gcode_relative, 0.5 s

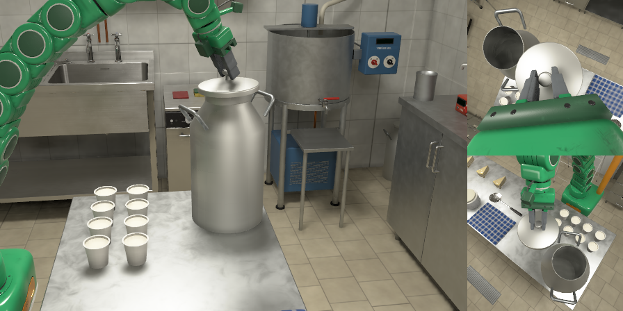R 714 105 496, 41 26 -87, 55 -83 1, 27. Camera 538 -1183 813, 14 91 -39, 99 -14 1

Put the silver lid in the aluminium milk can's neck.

G91 G1 X4.2 Y33.8 Z4.1 A0.4 B0.0 C0.6 S22.0
